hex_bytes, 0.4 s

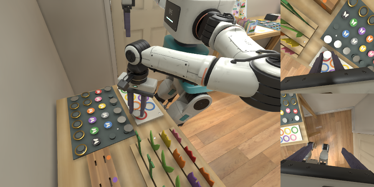R -70 255 836, 0 100 0, -14 0 99, 128. L -5 431 371, -1 100 0, -94 -1 34, 36. Base. Camera 1285, 1 67 75, 100 -2 0

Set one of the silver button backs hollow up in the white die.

80080080080080080000071D78B8E5800800800C1C800800800
